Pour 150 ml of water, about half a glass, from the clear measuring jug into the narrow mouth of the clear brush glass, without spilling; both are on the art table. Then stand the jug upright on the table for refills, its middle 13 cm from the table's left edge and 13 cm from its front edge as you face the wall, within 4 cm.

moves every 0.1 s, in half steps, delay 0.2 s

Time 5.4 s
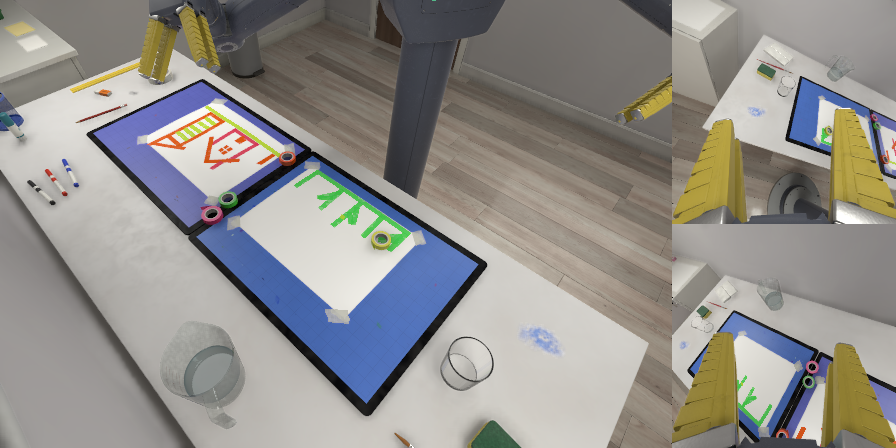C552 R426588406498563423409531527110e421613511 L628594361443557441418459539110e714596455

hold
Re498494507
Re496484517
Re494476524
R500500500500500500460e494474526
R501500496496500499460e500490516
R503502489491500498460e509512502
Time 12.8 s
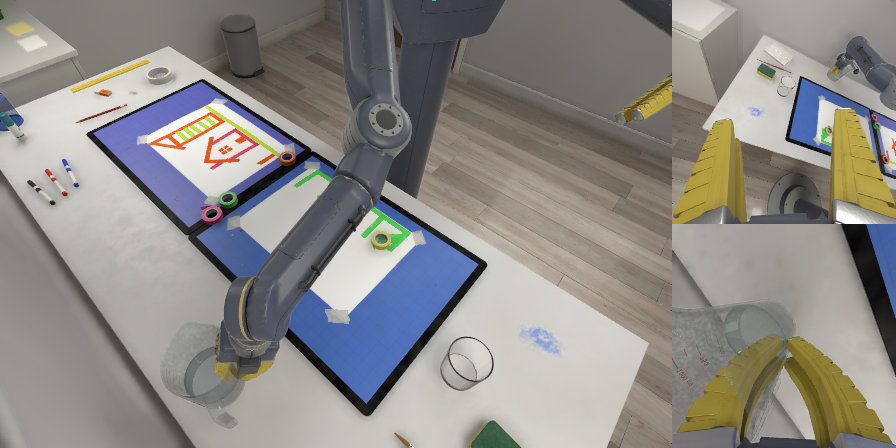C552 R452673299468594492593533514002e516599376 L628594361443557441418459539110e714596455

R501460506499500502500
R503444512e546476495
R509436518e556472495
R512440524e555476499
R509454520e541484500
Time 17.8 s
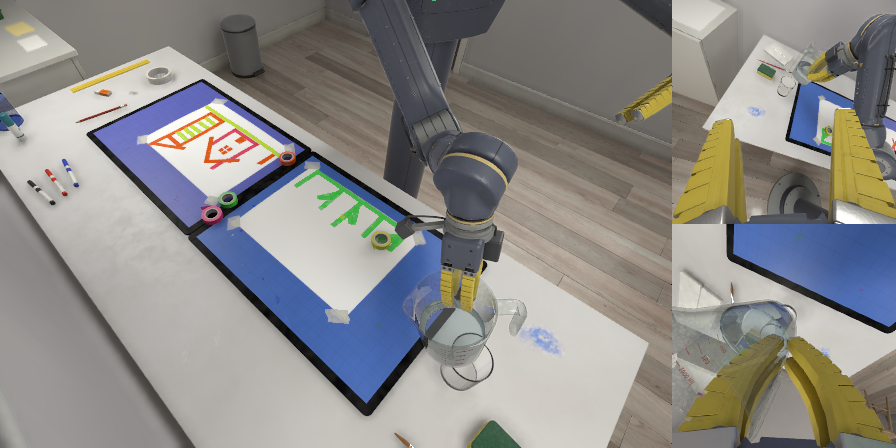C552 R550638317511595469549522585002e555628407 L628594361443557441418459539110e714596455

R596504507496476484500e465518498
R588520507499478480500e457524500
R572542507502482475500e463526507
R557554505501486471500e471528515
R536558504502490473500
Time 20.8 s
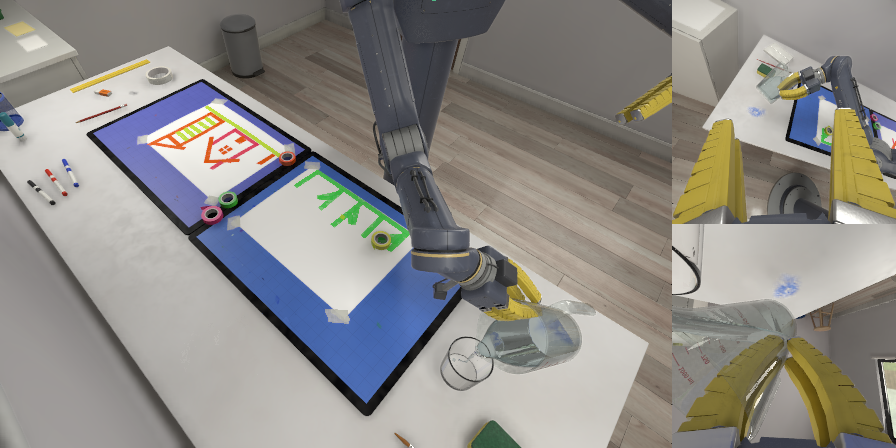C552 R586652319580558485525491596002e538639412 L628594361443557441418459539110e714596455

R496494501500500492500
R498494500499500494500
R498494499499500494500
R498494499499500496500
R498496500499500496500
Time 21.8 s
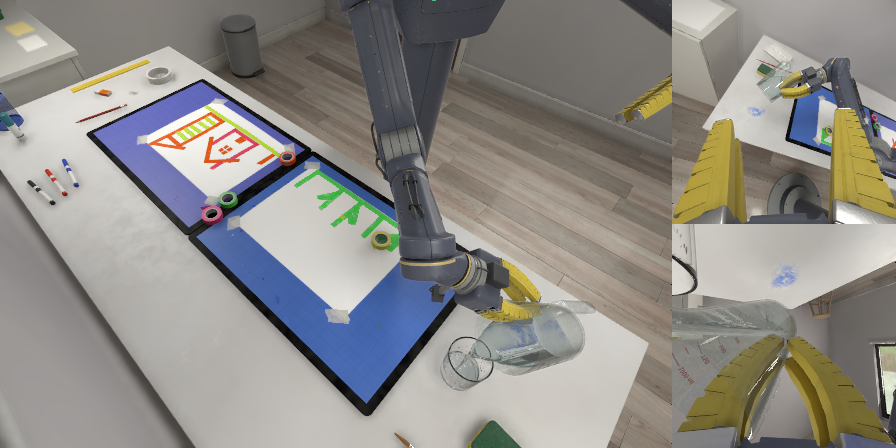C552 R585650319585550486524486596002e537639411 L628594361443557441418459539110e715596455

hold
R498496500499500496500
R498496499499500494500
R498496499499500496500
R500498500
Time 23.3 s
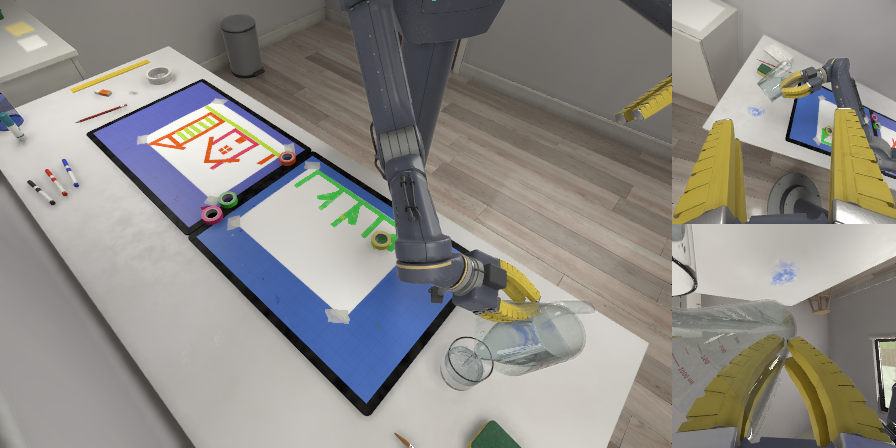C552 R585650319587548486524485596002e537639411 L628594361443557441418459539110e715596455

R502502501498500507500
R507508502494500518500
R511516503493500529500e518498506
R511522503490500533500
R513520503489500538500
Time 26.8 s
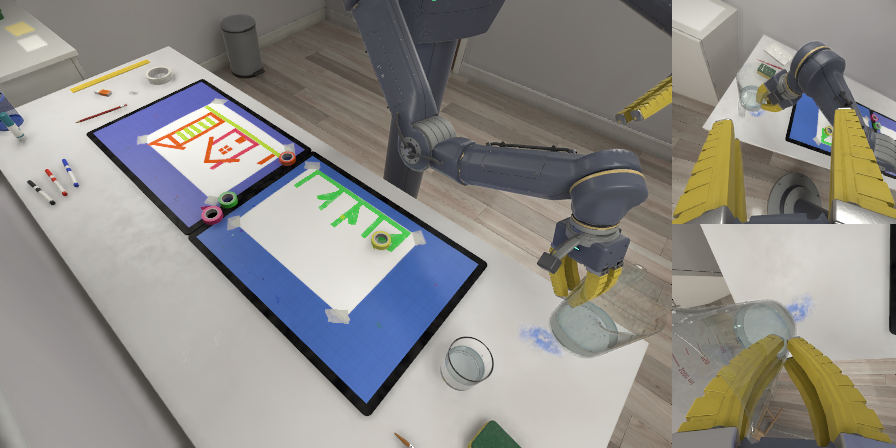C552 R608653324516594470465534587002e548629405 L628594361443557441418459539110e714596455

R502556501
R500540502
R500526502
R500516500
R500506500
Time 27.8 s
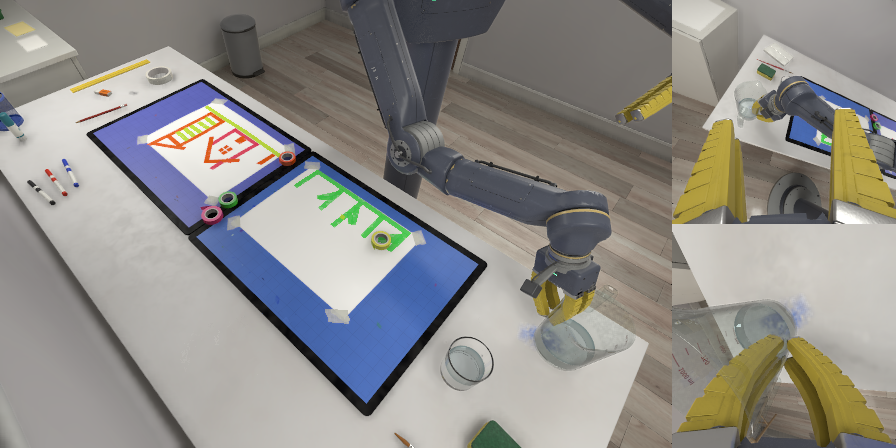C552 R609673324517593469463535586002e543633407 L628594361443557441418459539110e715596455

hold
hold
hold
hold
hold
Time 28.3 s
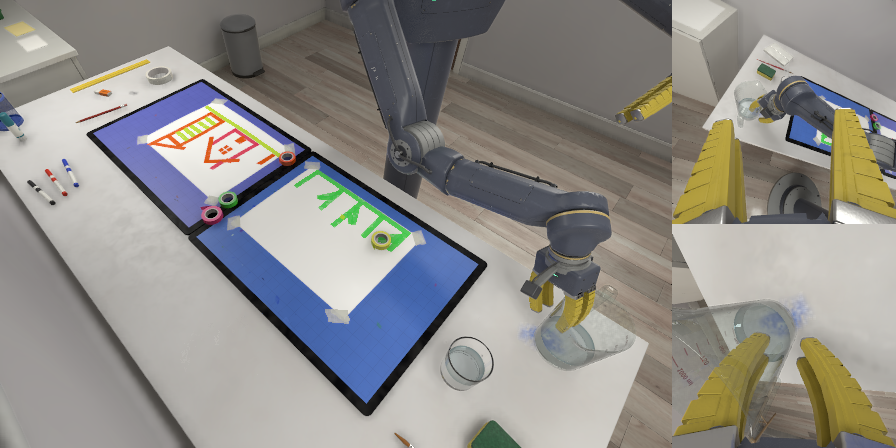C552 R609673324517594469462535586038e543633406 L628594361443557441418459539110e714596455

R500496500
R500488500
R500472502
R499454502
R499436502
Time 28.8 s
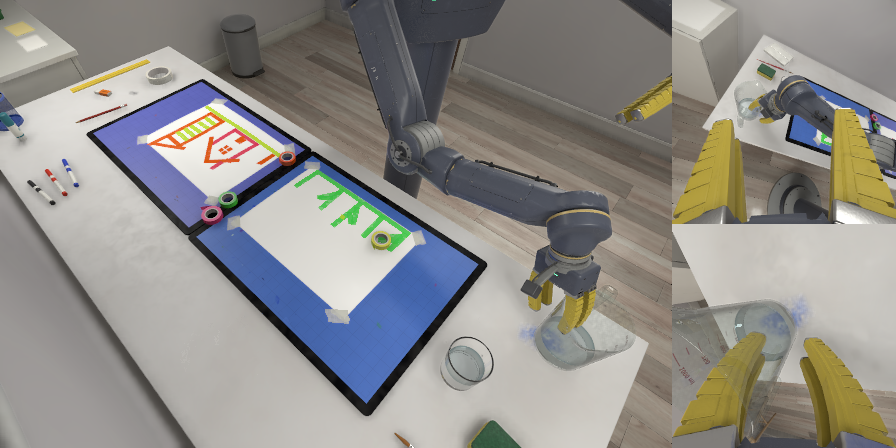C552 R609673324517594469462535586047e544633406 L628594361443557441418459539110e715596455

R499420502
R491414504500500500540
R471418507500500500540
R449428510502500501540
R433438512502500501540e507508513
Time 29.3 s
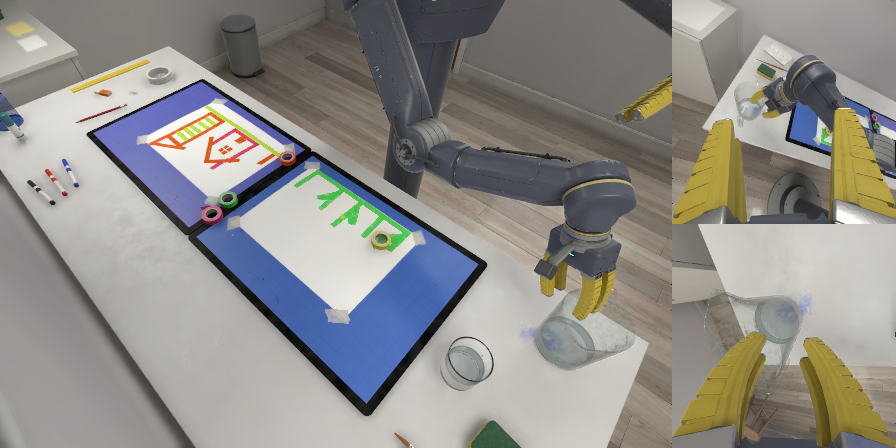C552 R608655325518593469462536586047e547630406 L628594361443557441418459539110e714596455

R431450513500500502540e508510517
R437460511500500502540
R452470507500500502531
R470482505
R484492504
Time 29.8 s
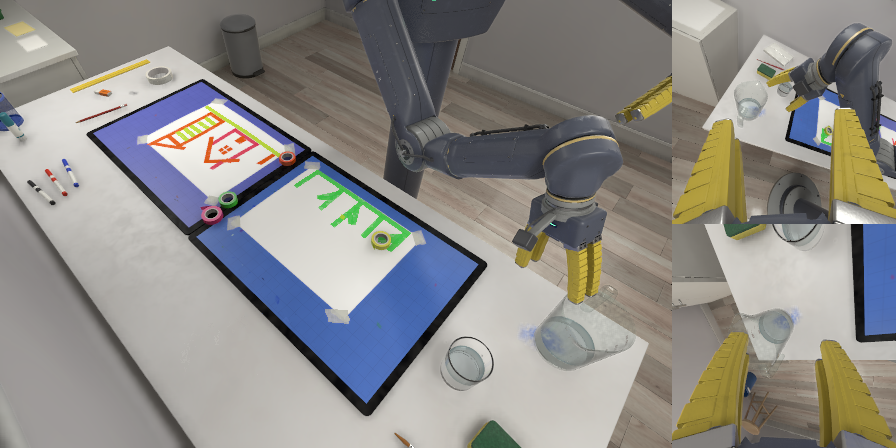C552 R593639328518593469462536585092e548632409 L628594361443557441418459539110e715596455

hold
hold
hold
hold
hold
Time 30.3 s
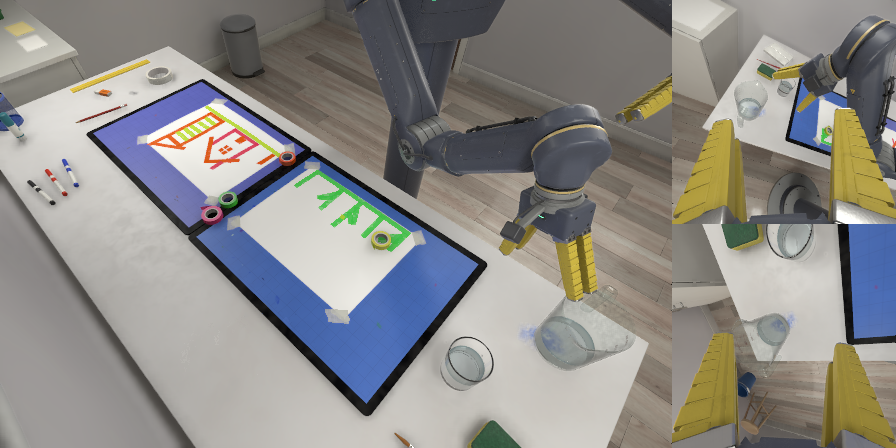C552 R588636328517594469462535586110e549632409 L628594361443557441418459539110e714596455

hold
hold
hold
hold
hold
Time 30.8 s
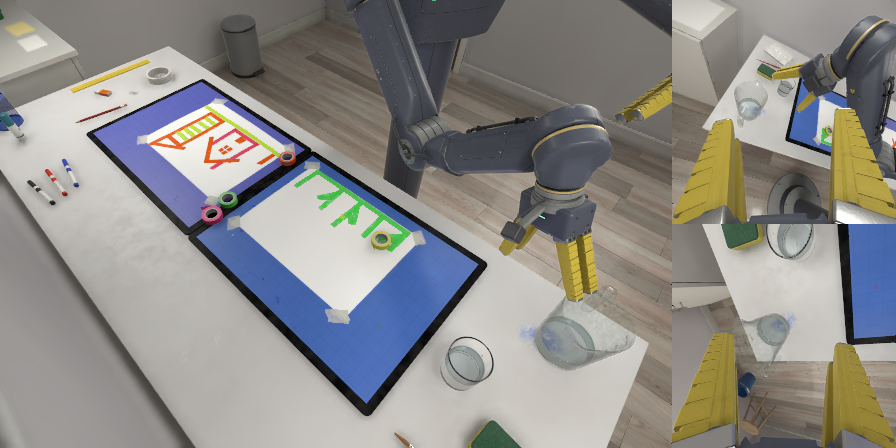C552 R588636328517594469462535586110e550632409 L628594361443557441418459539110e715596455

hold
hold
hold
hold
hold
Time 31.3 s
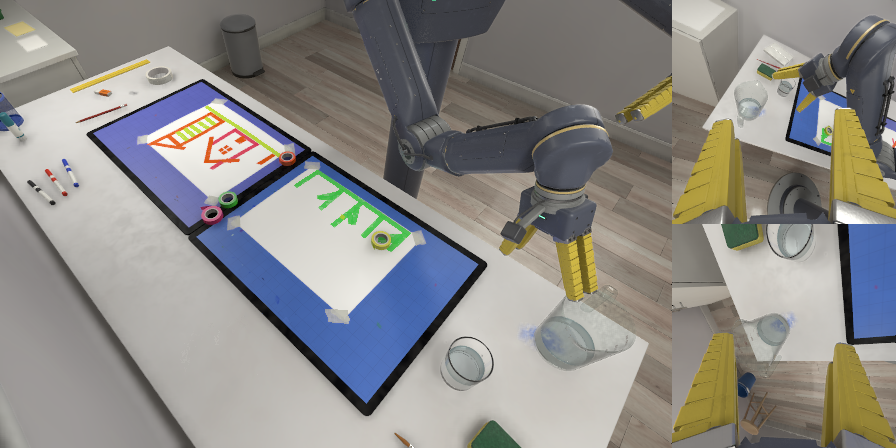C552 R588636328517594469462535586110e550632409 L628594361443557441418459539110e715596455

hold
hold
hold
hold
hold
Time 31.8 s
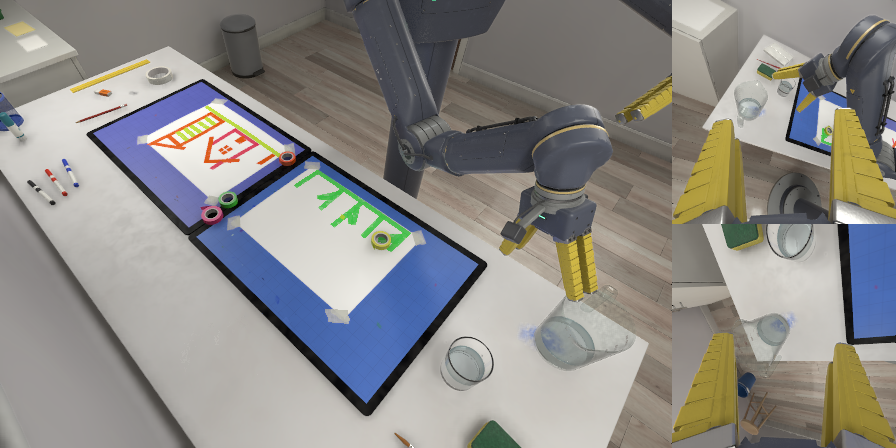C552 R588636328517594469462535586110e550632409 L628594361443557441418459539110e715596455

done
